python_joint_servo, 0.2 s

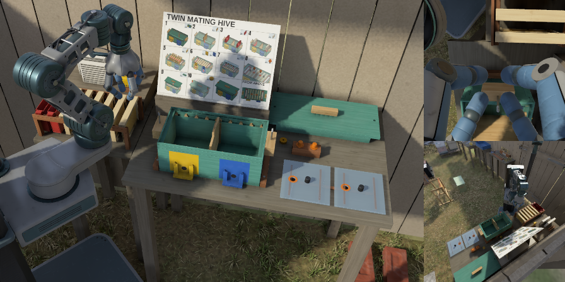R joints -8 -11 -35 128 8 89 14, 379 63 264, -2 -1 -100, 100 -5 -1, 29, tips 0 -24 157, 24 0 157, 0 24 158, -24 0 157. Torso joints 575. Base. Camera -160 -1023 1223, 45 54 -70, 78 -62 2
arm.servo_j([-0.139, -0.190, -0.619, 2.229, 0.143, 1.548, 0.239])
arm.gripper.move(0.029)
arm.move_thumb(0.000, -0.024, 0.157)
arm.move_index(0.024, 0.000, 0.157)
arm.move_middle(0.000, 0.024, 0.158)
arm.move_ring(-0.024, 0.000, 0.157)
torso.move(0.575)
base.move(0.000, 0.000, 0.000)

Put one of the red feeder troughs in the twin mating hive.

arm.servo_j([-0.049, -0.362, -0.646, 2.247, 0.140, 1.555, 0.331])
arm.move_index(0.025, 0.000, 0.157)
